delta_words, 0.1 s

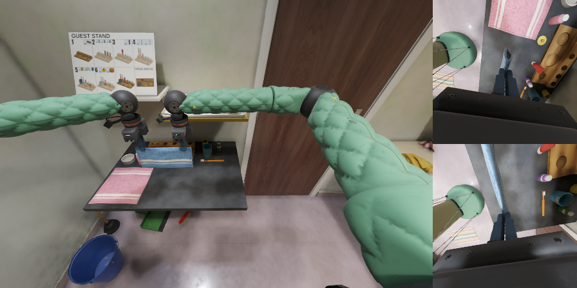R -144 410 504, 0 100 0, -2 0 100, 4. L -329 410 501, 0 100 0, -1 0 100, 4. Base. Head -9 37. Camera 708, 0 61 79, 100 0 0

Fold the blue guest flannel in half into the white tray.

R right 7 up 49 ccw 2 close 4 L right 9 up 49 near 5 ccw 2 close 4 B500500500
